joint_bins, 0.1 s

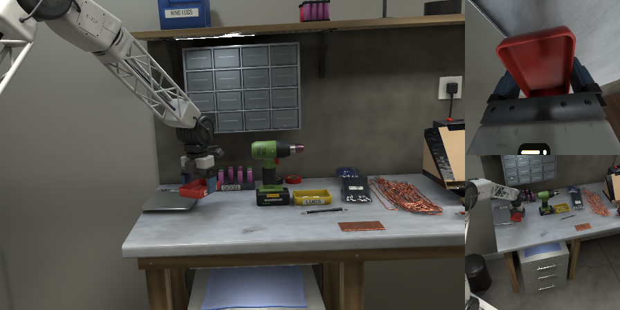R joints -11 9 24 98 0 48 -2, 784 152 83, 0 0 -100, 24 -97 1, 85. Camera -93 -948 504, 67 71 -22, 72 -69 -5

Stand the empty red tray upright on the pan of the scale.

122 129 128 126 130 130 122 219
